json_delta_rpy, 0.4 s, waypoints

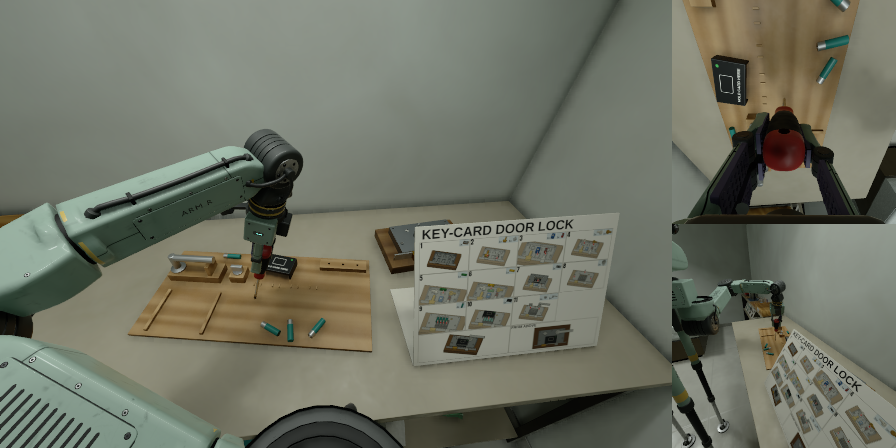R 623 116 929, 5 28 -96, -99 17 0, 31. Base. Camera 239 -9 1354, 74 -8 -66, -10 -99 0

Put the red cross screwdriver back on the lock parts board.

{"arm": {"position": {"x": -4.7, "y": -30.6, "z": -16.8}, "rotation": {"roll": -3.5, "pitch": 0.7, "yaw": 0.0}, "grip": 0.22}, "base": {"forward": 0.0, "left": 0.2, "turn_left": 0.0}}
